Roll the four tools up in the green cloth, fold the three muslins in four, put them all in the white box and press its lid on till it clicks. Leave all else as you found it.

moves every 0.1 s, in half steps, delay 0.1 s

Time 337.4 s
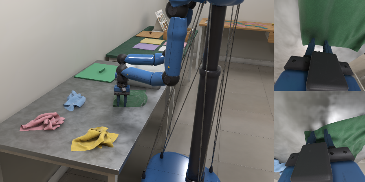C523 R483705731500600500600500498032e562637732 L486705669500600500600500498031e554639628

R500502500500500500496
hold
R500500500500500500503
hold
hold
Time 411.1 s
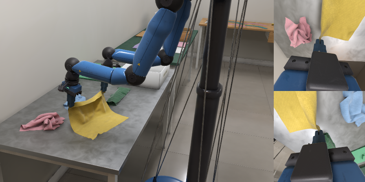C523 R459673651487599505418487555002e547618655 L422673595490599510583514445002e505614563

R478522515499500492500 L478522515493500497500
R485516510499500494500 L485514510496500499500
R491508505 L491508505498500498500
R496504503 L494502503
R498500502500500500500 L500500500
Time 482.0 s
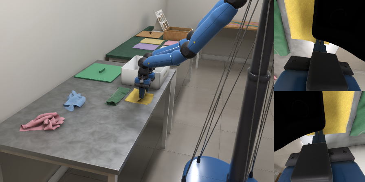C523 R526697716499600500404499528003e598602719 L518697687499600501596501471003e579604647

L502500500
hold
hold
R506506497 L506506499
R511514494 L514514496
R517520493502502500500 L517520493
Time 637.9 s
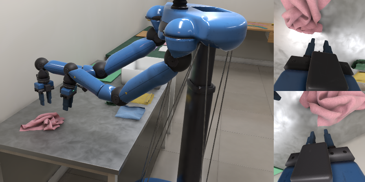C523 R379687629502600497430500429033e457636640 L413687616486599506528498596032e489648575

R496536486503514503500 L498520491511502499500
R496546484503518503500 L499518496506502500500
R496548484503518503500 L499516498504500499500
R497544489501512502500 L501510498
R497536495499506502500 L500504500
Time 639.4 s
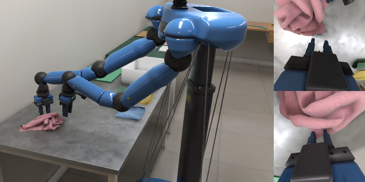C523 R378705625500600500418500442029e456635637 L412694614487598517529488595032e491652570

hold
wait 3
R502502501
R502504501
R500504500
R500506500500500500490
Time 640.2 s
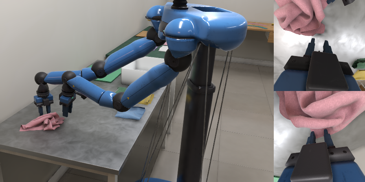C523 R378705625500600500418500442032e456635637 L413694614487598517529488595032e491652570

R500506500500500500490
R502504501500500500490
hold
R500506500500500500490
R500506500500500500490
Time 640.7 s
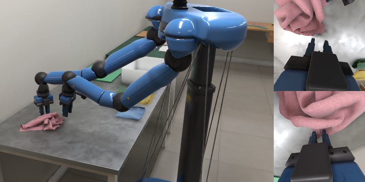C523 R378705625500600500418500442022e456635637 L413694614487598517529488595032e491652570

R502504501500500500490
hold
R500506500500500500494
R502506501500500500494
R502506501501500498494
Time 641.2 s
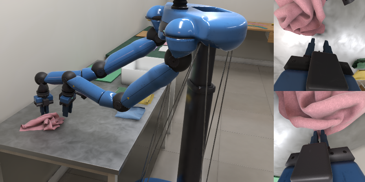C523 R378705625499600500418499442012e456635637 L413694614487598517529488595032e491652570

hold
hold
R502506501500500500495
hold
hold
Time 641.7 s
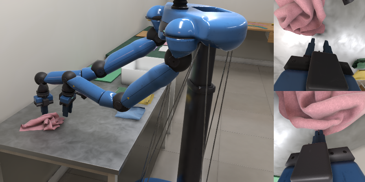C523 R378705625500600500418500442003e456634637 L413694614487598517529488595032e491652570

hold
hold
R502504501
hold
R502506501
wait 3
R501486502500496500500
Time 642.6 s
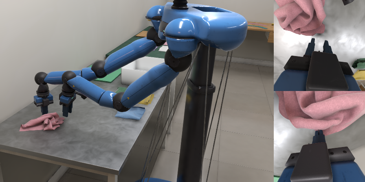C523 R378705625500600500418500442002e456634637 L413694614487598517529488595032e491652570

R500466508499492498500
R497450512498492499500
R496444513500492500500
R495444519501492502500
R489442526501492504500
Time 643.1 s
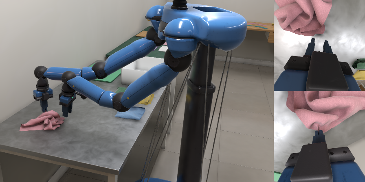C523 R377696627500600499422500437002e457636639 L412694614487598517529488595032e491652570

R487444530500492506500
R485444531500494508500
R485450531500494508500
R486454529500496508500
R490466522500496506500
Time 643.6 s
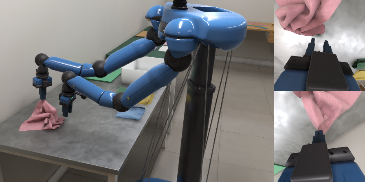C523 R373681635493600499427494432002e456635642 L412694614487598517529488595032e491652570

R494478513
hold
hold
R500500500
R500498500499500502500
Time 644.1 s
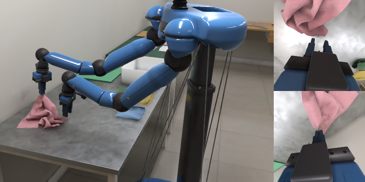C523 R372675639490600499428493431002e455634644 L412694614487598517529488595032e491652570

R500498500
hold
hold
L494504507494508498500
L485508510489516495500
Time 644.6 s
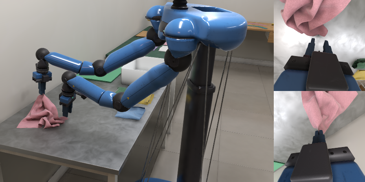C523 R372675639490599499428492431002e456635644 L412694614488598516530488595032e491652570

L477512514485522494500
L475514516485524494500
L479510515487520494500
L487506509491516495500
L495502505494508498500
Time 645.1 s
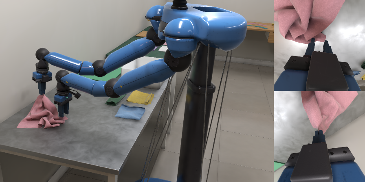C523 R372675639490599499428492431002e456635644 L406697618496600505547497588032e481637577

hold
hold
hold
L501508498
L501518498499502498500
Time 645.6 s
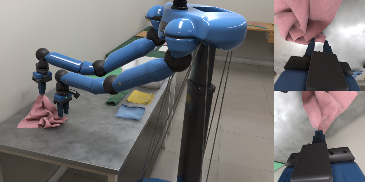C523 R372675639490599499428492431002e456635644 L406698618496600504549499587032e479633579

L502524499
L500524500499500498500
L500522500
L500514500498500499497
hold
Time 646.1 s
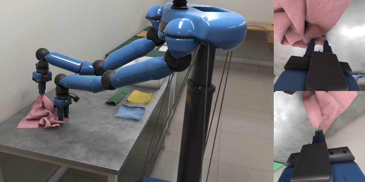C523 R372675639490599499428492431002e456635644 L406704618499600502549499587032e476628580

hold
L500500500500500500509
hold
hold
hold
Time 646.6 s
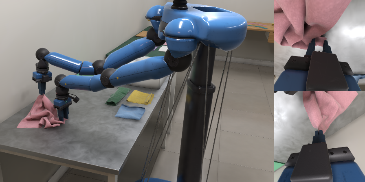C523 R372675639490599499428492431002e456635644 L406705618499600502550499587029e475626581

hold
hold
hold
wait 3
L500502500
hold
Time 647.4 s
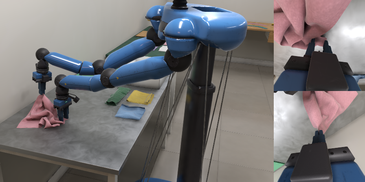C523 R372675639490599499428492431002e456635644 L406705618499600502550499587031e475626581

L502502501
L502502501500500500490
L502504501500500500490
L500504500500500500490
hold
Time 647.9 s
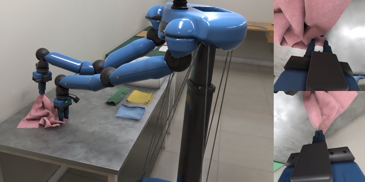C523 R372675639490599499428492431002e456635644 L406705618498600501550500587028e475625581

L502504501501500498490
L502504501501500498490
L502504501500500500490
hold
L502506499500500500495
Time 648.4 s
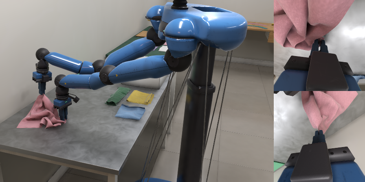C523 R372675639490599499428492431002e456635644 L406705618499600501550500587011e474622582

L501506498502500501494
L501504498500500500494
hold
L502506501
hold
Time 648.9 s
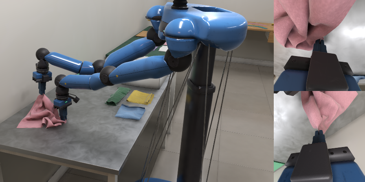C523 R372675639490599499428492431002e456635644 L406705618498600501550500587004e474623582

L502504501
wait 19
L502506501
hold
hold
L501504498
hold
hold
L502506499
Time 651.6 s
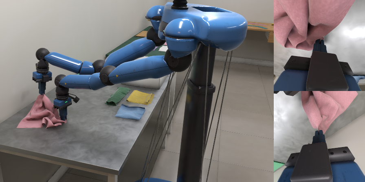C523 R372675639490599499428492431002e456635644 L406705618499600501550500587004e474623582

hold
hold
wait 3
L502504499
hold
L500506500
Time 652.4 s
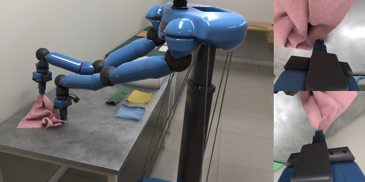C523 R372675639490599499428492431002e456635644 L406705618498600501550500587004e475624581

hold
hold
L502504499
hold
hold
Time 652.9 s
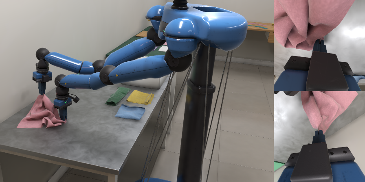C523 R372675639490599499428492431002e456635644 L406705618498600501550500587004e474623582

hold
L502494501502502501500
L506482502503502503500
L508468500505504505500
L512454501506506508500
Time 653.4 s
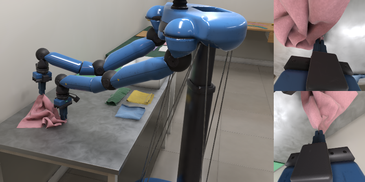C523 R372675639490599499428492431002e456635644 L406703618497600502550499586004e478630580

L513448504506506508500
L513450504506508508500
L510458503504506507500
L508470502503504505500
L506482502
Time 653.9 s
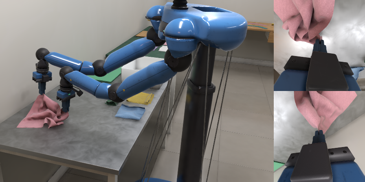C523 R372675639490599499428492431002e456635644 L410691619490599508555499583004e485643577

hold
hold
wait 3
L498500499
hold
hold
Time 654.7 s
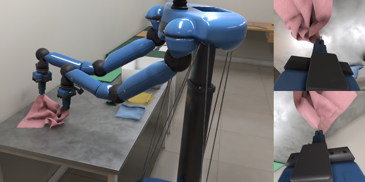C523 R372675639490599499428492431002e456635644 L410689619490599509556499583004e486644576

L500498500
R500496500 L500496500
R500488500e500488500 L500488500e502490501
R502480501e500476500 L500478500e502480501
R502470501e500468500 L502470501e502470501
R502462501e500462500 L502462501e502464501
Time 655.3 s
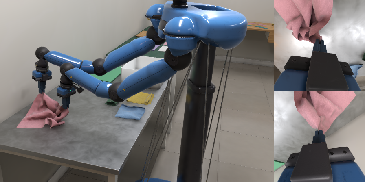C523 R372673639490599499428492431002e456632644 L410686619489599509556499583004e485641576

R500452500e498456499 L502454501e500460500
R500448500e498454499 L500448500e500458500
R501452498e498456499 L500452500e500458500
R501458498e500458500 L500458500e500460500
R500460500e500460500 L500460500e500460500
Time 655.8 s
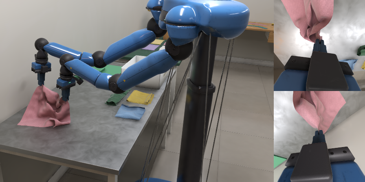C523 R372660639490599499428492431002e455621644 L410674619489599509556499583004e485630577

R502458501e500460500 L500458500e500460500
R502456501e500458500 L500458500e500460500
R500460500e500458500 L500460500e502460501
R500460500e498458499 L502460501e502462501
R500460500e500460500 L502460501e502462501
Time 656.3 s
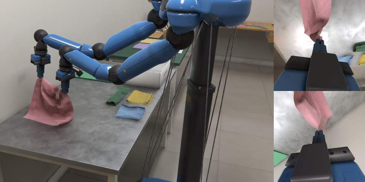C523 R372649639490599499428492431002e455609644 L410662619489599509556499583004e485618577

R500458500e500460500 L500458500e500462500
R502460501e500460500 L500460500e500462500
R502460501e500460500 L500460500e500462500
R500462500e500460500 L500464500e502462499
R500462500e500460500 L500462500e502462499
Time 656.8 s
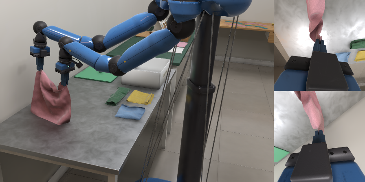C523 R372638639490599499428492431002e455599644 L410651619489599509556499583004e485607577

R500458500e500458500 L501458498e500462500
R502460499e500460500 L500460500e502462501
R502462499e500460500 L502462501e502462501
R500460500e500458500 L502458501e502462501
R500458500e498458499 L500458500e500462500
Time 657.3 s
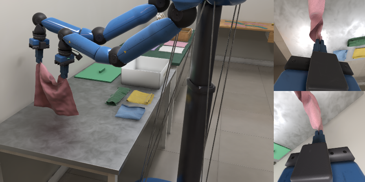C523 R372627639490599499428492431002e455588644 L410640619489599509556499583004e485596577

R502462501e500462500 L500462500e500462500
R502470501e502462501 L500470500e502464499
R500478500e502468501 L500480500e502470499
L500490500
hold
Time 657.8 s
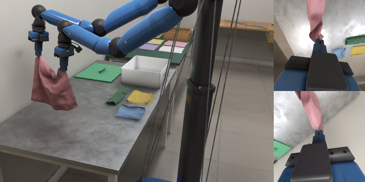C523 R372618639490599499428492431002e456577644 L410631619489599509556499583004e485586577

R500498500
L500496500
hold
hold
hold
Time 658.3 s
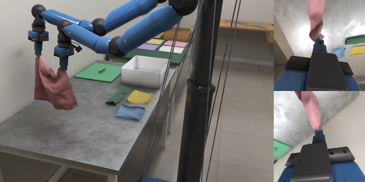C523 R371618639490599499428492431002e456577644 L410631619490599509556499583004e485586577

hold
hold
hold
hold
hold
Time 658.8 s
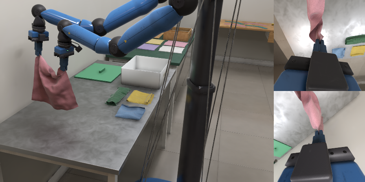C523 R372618639490599499428492431002e456577644 L410631619490599509556499583004e485586577

hold
hold
hold
hold
hold
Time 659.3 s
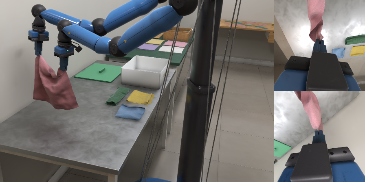C523 R372618639490599499428492431002e456577644 L410631619490599509556499583004e485586577

hold
hold
hold
hold
hold
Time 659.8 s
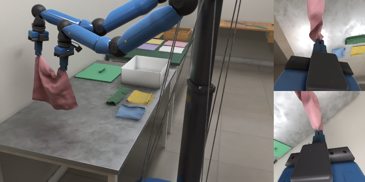C523 R372618639490599499428492431002e456577644 L410631619490599509556499583004e485586577

R512504495497500503500 L509496484500504506500
R526510491496502507500 L520492466499510510500
R537514488495504509500 L529490450497514512500
R544514483493506510500 L533486441496516513500
R552516479492506512500 L539486434496518515500
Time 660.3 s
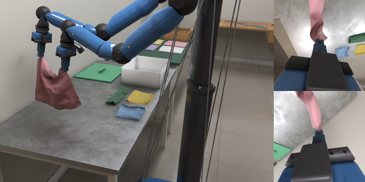C523 R376620637485599497427487432002e461585644 L413630613484598509562503579004e491594572

R556516478492506514500 L540486430495520517500
R558516479490508514500 L541488428493520517500
R560514480490510512500 L540488430492520514500
R560510480493510510500 L538490432490520514500
R559506481493510509500 L539494436488520511500
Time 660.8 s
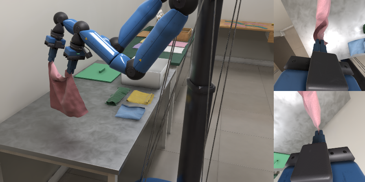C523 R392624632472595490425472440002e480603644 L424626594470595508573517566004e506608561

R562502478494514507500 L538496438487520509500
R570500474494516507500 L538496438485520508500
R577498472494520507500 L541498435483520508500
R582496469492522506500 L544498433483522508500
R584496468490524506500 L544498433481522507500
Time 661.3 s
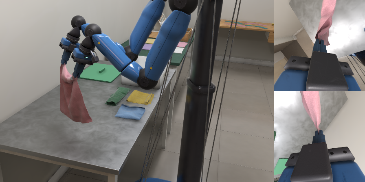C523 R410625625463592489420462453002e499614643 L435624576462593503582532547004e520615552

R586498466491526504500 L541496435481522507500
R582498469493526504500 L538496440483522508500
R575498471493524504500 L537498444484520506500
R566498473493520502500 L533500451484516504500
R556498478493518502500 L525500461486512504500
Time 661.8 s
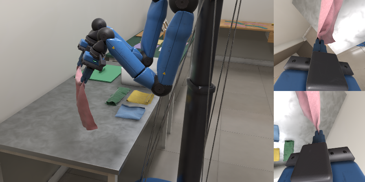C523 R433624617455589492414455477002e519619644 L447624559456590497587544523004e535619546

R539498486496514501500 L516498473491510504500
R524500490498508499500 L511498482494506500500
R510502494498504499500 L505500491
hold
L500500500500500500500
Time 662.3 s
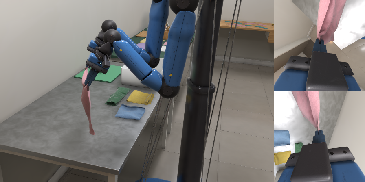C523 R443623613454588494412453488002e526620646 L451623552454588494588547512004e541620544

R500498500
hold
hold
L500500500
hold
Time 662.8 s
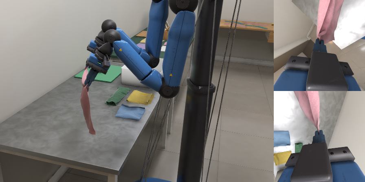C523 R443623613454588494412453488002e526620646 L451624552454588494588547512004e541620544

hold
hold
hold
hold
hold
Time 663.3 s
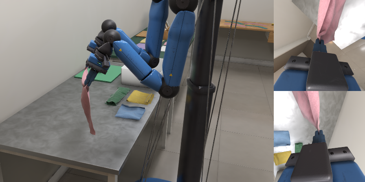C523 R443623613454588494412453488002e526620646 L451624552454588494588547512004e541620544

hold
hold
hold
hold
hold
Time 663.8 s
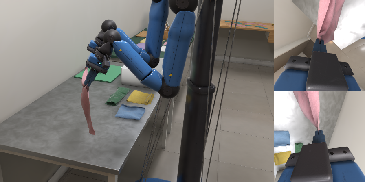C523 R443623613454588494412453488002e526620646 L451624552454588494588547512004e541620544

hold
hold
hold
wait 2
B500501499
B497504497
